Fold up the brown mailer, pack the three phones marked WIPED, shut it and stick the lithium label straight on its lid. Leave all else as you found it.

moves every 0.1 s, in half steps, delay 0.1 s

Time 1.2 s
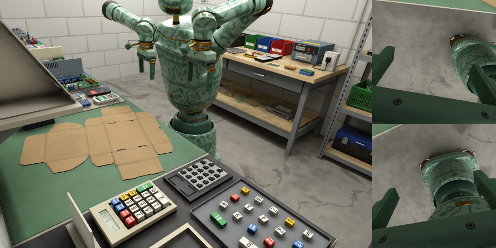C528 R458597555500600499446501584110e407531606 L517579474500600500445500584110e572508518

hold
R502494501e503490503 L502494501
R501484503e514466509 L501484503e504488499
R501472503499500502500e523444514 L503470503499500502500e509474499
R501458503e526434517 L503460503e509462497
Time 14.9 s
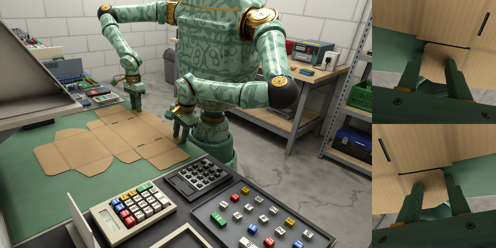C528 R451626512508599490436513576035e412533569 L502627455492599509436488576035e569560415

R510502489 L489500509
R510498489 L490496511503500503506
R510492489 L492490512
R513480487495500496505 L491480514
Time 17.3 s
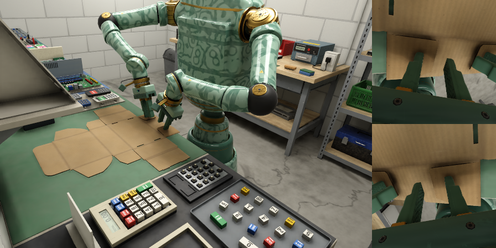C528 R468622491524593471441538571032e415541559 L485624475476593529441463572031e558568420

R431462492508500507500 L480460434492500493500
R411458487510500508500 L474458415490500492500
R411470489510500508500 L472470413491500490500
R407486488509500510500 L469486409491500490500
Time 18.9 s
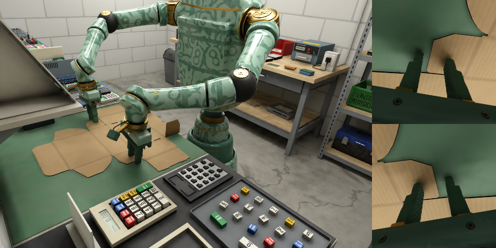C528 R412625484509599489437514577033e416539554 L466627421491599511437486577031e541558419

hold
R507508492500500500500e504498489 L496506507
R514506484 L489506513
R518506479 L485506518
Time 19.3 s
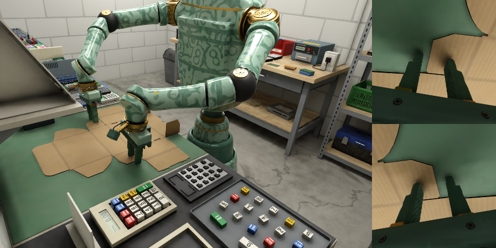C528 R413625483508599490437513577034e416538553 L466627421492599510437487577032e541558420

R517506480 L486506516
R514506484 L487506515
R511504487 L489504513
R511498487 L489498513503502503500
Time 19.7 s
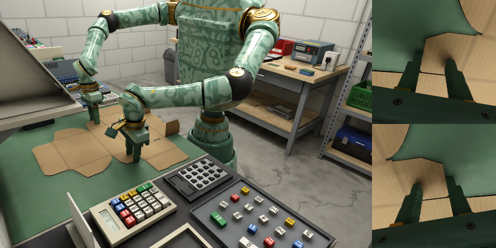C528 R414625481507599491437512577036e417538550 L464627423493599509437488577034e539558421

R511488487495500496506 L489490513503502503507
R514472484 L488474517
R516462484 L489462520
R507480498 L497480508
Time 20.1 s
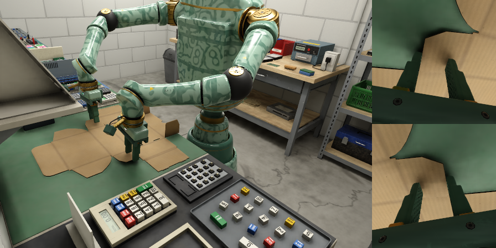C528 R414622480507599491437511577036e417536550 L464624423493599508437489577036e539557420

R496508513 L509510492
R493530515 L511528491
R496532505 L505530497
R509520492 L495520509
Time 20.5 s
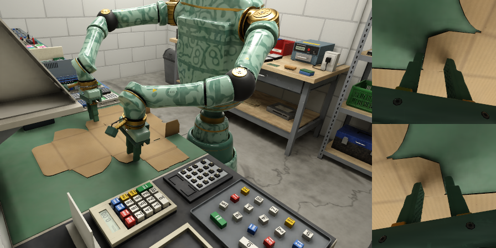C528 R414624482509599489438514577032e416537553 L465626422492599511438486577032e541557420

R513502485 L488504517
R514486484 L487488519
R514468484 L488470517
R517454480 L484454522
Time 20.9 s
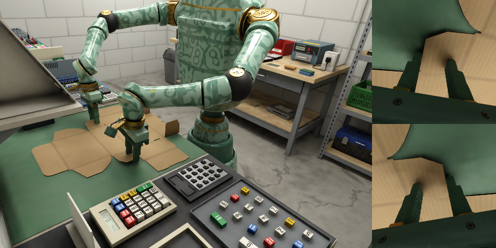C528 R414625481508599490438512577035e417538551 L464626423493599509437488577035e539558421

R523452476 L480452529
R530460468e504474482 L473460537505502504507
R531466464495500496500e505478479 L470466539505500504500
R532470460492500493500 L470470540508500507510
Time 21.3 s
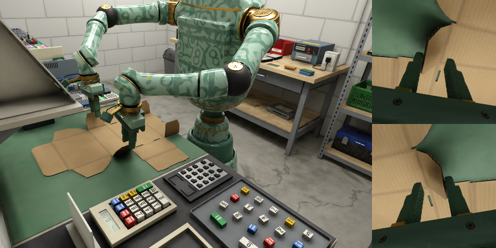C528 R419615475509599489437514577032e417532549 L460616428491599511438486577032e537554420

R536476457489500490500 L466476545513500511500
R537492458487500489500 L465492547513500511489
R537506458485500489500 L466508544513500511500
R529522465487500489500 L471520535513500511500
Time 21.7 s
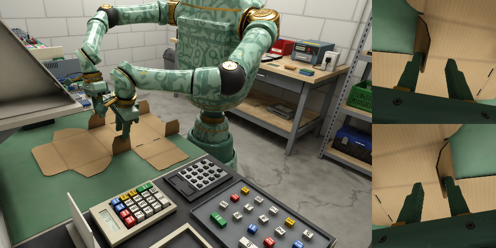C528 R426611466516597481439525575032e419532545 L452613438485597519439475575032e533554422

R522530473487500489500 L478530527511500510500
R516534482488500492500 L485534518511500510500
R510532491490500492500 L492534512510500508500
R506526494 L496526507
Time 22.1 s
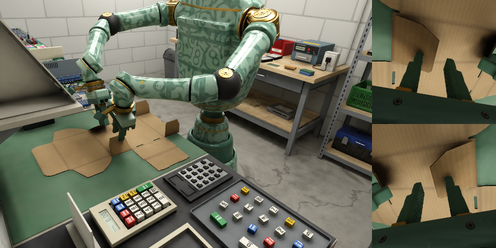C528 R431618461522594473441535572032e420539544 L448620443478593528441464572031e532560425

R503520497 L499520504501500503500
R503514499 L499514502
R502510501 L500510500
L500504500
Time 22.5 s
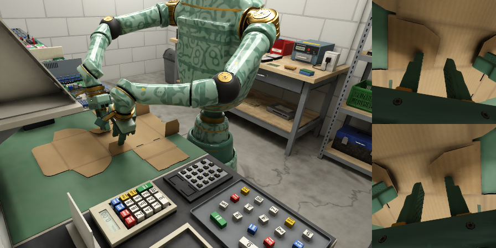C528 R431621460524593471441537572032e421543543 L448623444476593529442463572031e532563427

hold
hold
R509480535503500503509 L533480503495500496509
R518460567508500507500 L568460504492500493500
R511456586510500508500e470436553 L586456495490500492500
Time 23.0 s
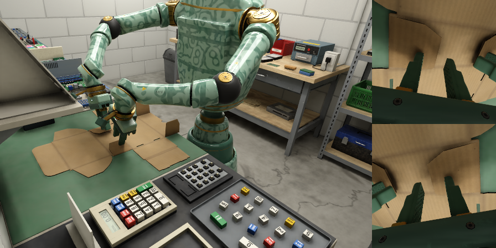C528 R432621463523593472441536572032e420542545 L450622444478593528441464573039e534562425

R501468591512500508500e476446559 L589468481491500490500
R481486593512500508500e480466561 L586488464491500490500
R468502595512500508500 L584502450489500490500
R464508595513500506500 L584508444489500490500
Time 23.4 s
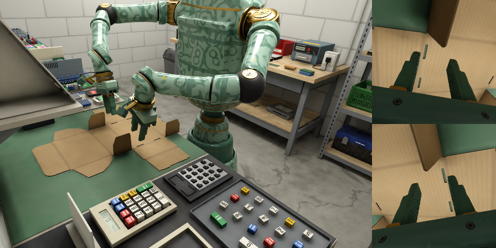C528 R432614481516596479439527575041e414531558 L468616440483596520439473575040e548557417

R464508595512500508500 L583508441489500490500
R462508593512500508500 L584510444491500490500
R464512589512500508500 L581512447491500490500
R470528576 L568528455494500494500
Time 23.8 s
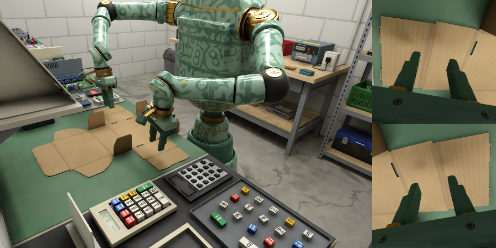C528 R424616501510599487438517576041e412529573 L486618428489599513438483576040e563554412

R478542560 L551544467497500497500
R487538533502500501500 L528538480499500497500
R494522511 L509522492
R500514500 L500514500
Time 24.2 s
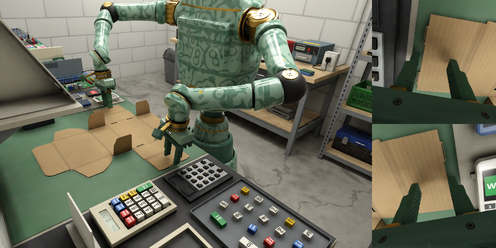C528 R418623514508599490437513577041e412532582 L497625420492599510437488577040e572555412

R502512501 L499512502
hold
hold
R499504497 L501506509500498500500
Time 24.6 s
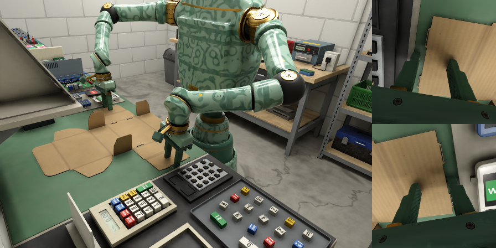C528 R418625514507599490437512577040e412533581 L497627420492599509437488577040e571556413

R496504492 L502504518502496501500
R500504487500498500500 L499504523
R503504484 L493504521
R507504485 L490504516502500501500
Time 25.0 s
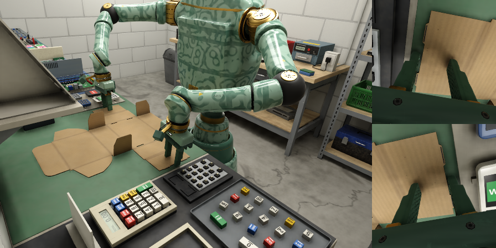C528 R418625513507599491438512577041e412533580 L497627422492599509436489576041e571556413

R508502490 L490502516
R510498491 L490498516
R510490489e499490496 L490490516
R511472485495500496506 L488474517505500504506
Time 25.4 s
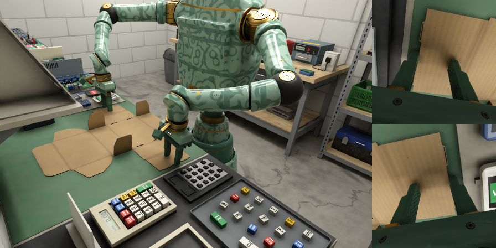C528 R418626512506600492437510577044e412533578 L497627423494600507436491576044e570556413

R513462485 L488464517
R505480497 L497480508
R494508511 L508508494
R494526513 L509526492
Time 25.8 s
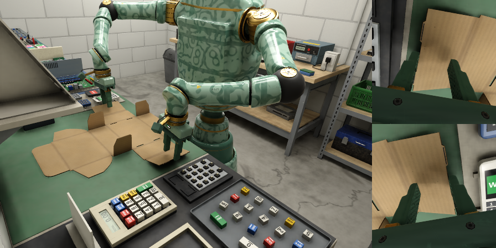C528 R418620512506599492437511577042e412529579 L496622423493599508436490576042e571554412

R498530506 L503528497
R506520494 L495520509
R513502485 L489502515
R511484485 L486484516
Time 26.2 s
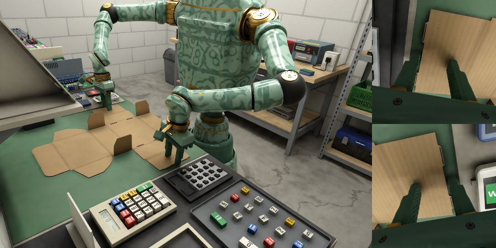C528 R418625513508599490437512577041e412532579 L498627422492599509436488576040e572556413

R511464485 L486466516
R517450480 L484452522
R525450475 L479452531
R530456466497500497506 L472458539
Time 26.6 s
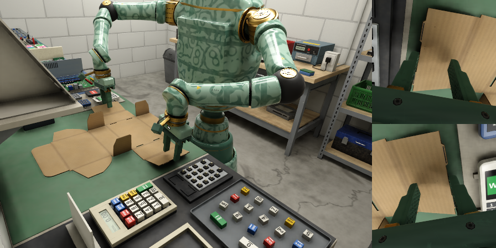C528 R419619511506599492437510577044e412529579 L496621423494600507435490576044e570553412

R537464458 L466464545505502504506
R536470455 L464470545
R538478456498500499510 L463478549502500501510
R539490454 L461490548
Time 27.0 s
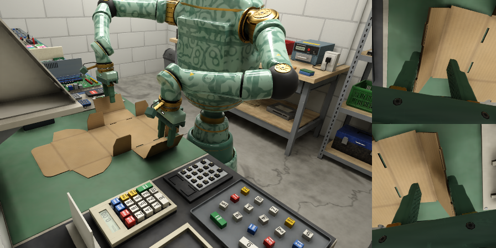C528 R425611504507599491437512577040e412525573 L490613431492599509436488576040e564551411

R532500462500500500492 L468500540
R496504505e500498500 L506504496500500500489
R459506552e495500559 L545506448
R442516573e495510578 L562516428
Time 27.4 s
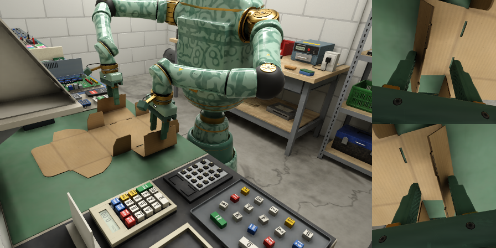C528 R430611498507599491437511577040e412524567 L485612437493599509436489576041e558552412

R444520572 L558520433
R470486540 L532484462
R494444504500500500500 L504444495
R504450493 L496450507
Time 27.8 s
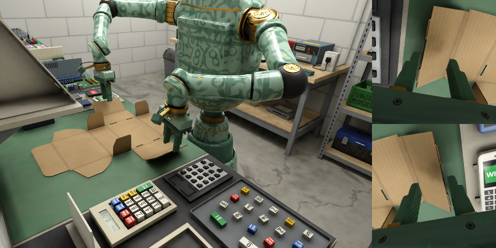C528 R419612511508599490437512577040e412525581 L496613424492599509436488576040e571550411

R505482497
hold
R500500500
hold
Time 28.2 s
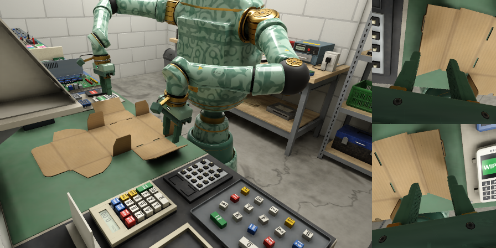C528 R420606510508599491437512577040e412522582 L495607425492599509436488576040e570547410

hold
L502498501
hold
R502498501
hold
